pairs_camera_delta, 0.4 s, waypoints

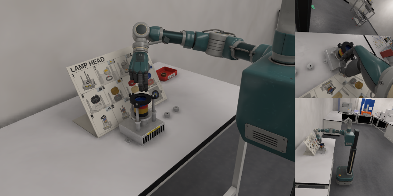R -13 -45 1084, 3 88 47, -7 47 -88, 18, tips 15 28 124, 24 61 126, 6 62 125, -10 42 56, -22 42 51. Base. Camera 643, -4 -88 -48

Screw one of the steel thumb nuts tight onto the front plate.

position x=-46 y=-13 z=-61 rotation rx=-0.5 ry=-13.1 rz=-7.1 grip=-15 thumb thumb_x=+3 thumb_y=+15 thumb_z=-4 index index_x=-2 index_y=-10 index_z=-3 middle middle_x=+1 middle_y=-6 middle_z=-2 ring ring_x=+0 ring_y=+1 ring_z=-1 little little_x=+0 little_y=+1 little_z=-1 | base forward=+0 left=+0 turn_left=+0.0
